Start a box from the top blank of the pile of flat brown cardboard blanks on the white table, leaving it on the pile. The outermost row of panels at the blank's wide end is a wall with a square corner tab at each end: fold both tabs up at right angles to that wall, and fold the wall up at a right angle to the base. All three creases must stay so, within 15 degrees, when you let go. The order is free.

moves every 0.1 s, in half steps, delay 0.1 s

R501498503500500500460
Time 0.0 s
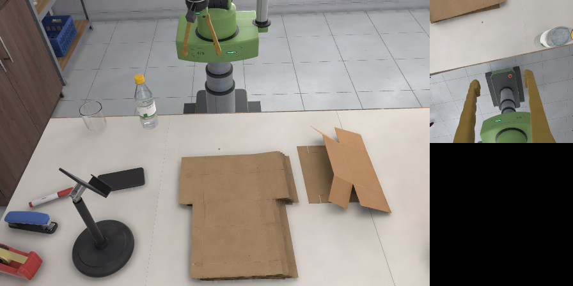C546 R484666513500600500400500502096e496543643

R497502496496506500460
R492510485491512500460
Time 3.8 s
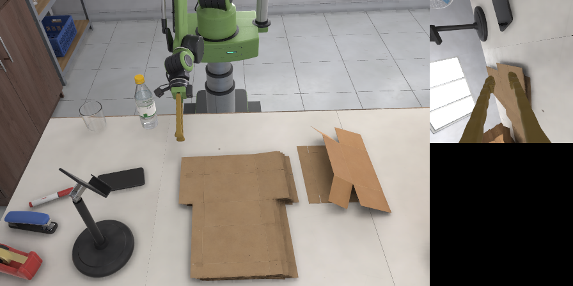C546 R464707455502546411499589546030e478564573

R500494504
hold
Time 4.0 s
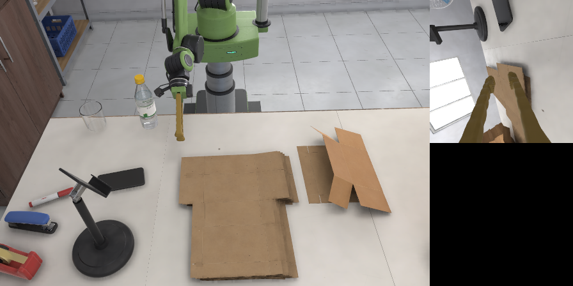C546 R465706456502546411499589546030e478563574

hold
hold
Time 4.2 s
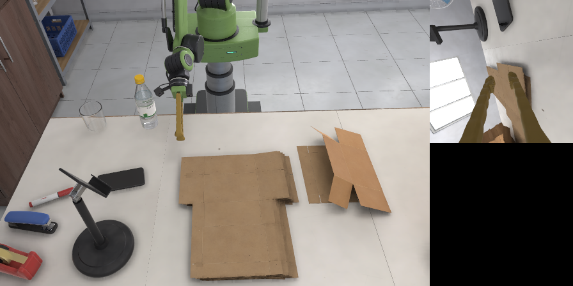C546 R465706456502546411499589546030e478563574

R499504502
R499518502e496536473
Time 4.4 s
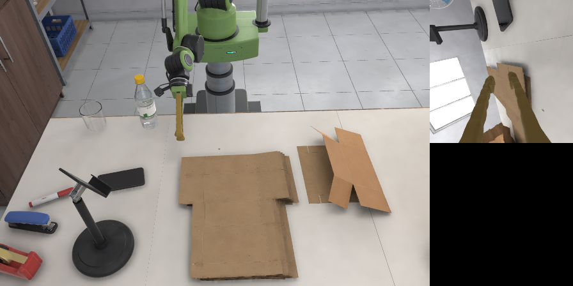C546 R465707456502546411499589546030e478564573

R499534502e497552476
R499542502e496562473
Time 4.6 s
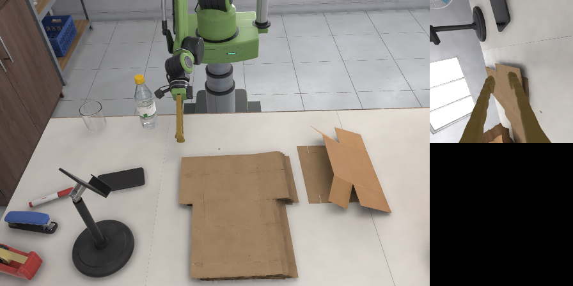C546 R465711456502546411499589546030e478568573

R499544502e496562473
R500540500e497558476
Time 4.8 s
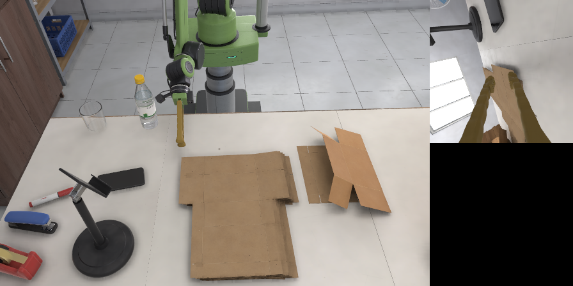C546 R464716456502546411499589546030e478573572

R500526500e499548486
R499510502
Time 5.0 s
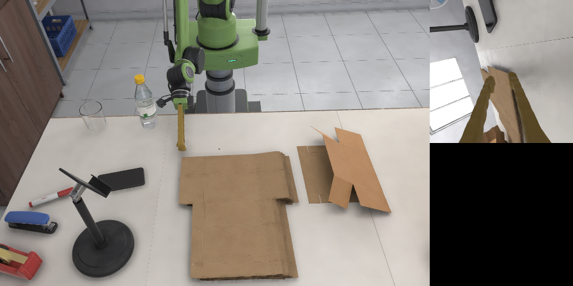C546 R465720456502546411499589546030e478577573

hold
hold
